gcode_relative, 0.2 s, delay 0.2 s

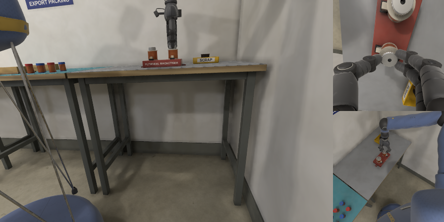R 751 -190 910, 0 0 -100, 80 60 0, 28, tips 0 -26 176, 15 24 178, -15 25 178. Base. Camera 12 -720 845, 74 60 -31, 61 -79 -5

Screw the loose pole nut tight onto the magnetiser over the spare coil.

G91 G1 X0.1 Y1.0 Z-0.1 A0.0 B-0.4 C-13.8 S13.3
